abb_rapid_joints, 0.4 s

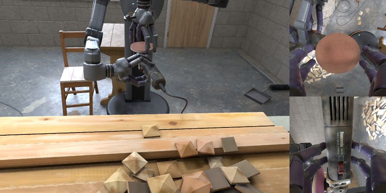R joints 31 13 -13 75 104 -97 104, 639 2 970, -26 96 -10, 1 -11 -99, 58, tips 22 -37 175, 22 41 175, -22 42 175, -22 -37 175. L joints 88 29 -83 97 -91 97 -84, 519 -22 1051, -1 1 -100, -88 -48 0, 127, tips 22 73 176, 22 -73 176, -22 -73 176, -22 73 176. Torso joints 667. Camera 1504 -103 1420, -82 9 -57, 8 100 4
T_ROB_R: MoveAbsJ [31.0,12.9,-13.0,75.3,103.6,-97.1,103.6], vmax, fine, tool0;
T_ROB_R: g_MoveTo 58.3;
T_ROB_R: Set_thumb [22.0,-36.6,174.6];
T_ROB_R: Set_index [22.1,40.9,175.2];
T_ROB_R: Set_middle [-22.1,41.8,175.4];
T_ROB_R: Set_ring [-22.1,-36.7,175.1];
T_ROB_L: MoveAbsJ [88.0,29.3,-82.8,97.1,-90.7,97.1,-83.8], vmax, fine, tool0;
T_ROB_L: g_MoveTo 127.5;
T_ROB_L: Set_thumb [22.1,73.3,176.0];
T_ROB_L: Set_index [22.1,-73.4,175.9];
T_ROB_L: Set_middle [-22.1,-73.4,175.9];
T_ROB_L: Set_ring [-22.1,73.3,175.9];
Set_torso [666.6];

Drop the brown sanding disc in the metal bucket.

T_ROB_R: MoveAbsJ [30.9,13.0,-13.0,75.8,104.0,-97.1,104.3], vmax, fine, tool0;
T_ROB_R: g_MoveTo 43.3;
T_ROB_R: Set_thumb [22.1,-13.8,167.1];
T_ROB_R: Set_index [22.1,1.4,162.2];
T_ROB_R: Set_middle [-22.1,0.9,162.2];
T_ROB_R: Set_ring [-22.1,-1.1,162.4];
T_ROB_L: MoveAbsJ [87.8,29.5,-82.9,97.5,-91.1,96.8,-83.7], vmax, fine, tool0;
T_ROB_L: g_MoveTo 117.2;
T_ROB_L: Set_thumb [22.1,63.3,176.0];
T_ROB_L: Set_index [22.1,-65.4,175.9];
T_ROB_L: Set_middle [-22.1,-65.4,175.9];
T_ROB_L: Set_ring [-22.1,65.3,175.9];
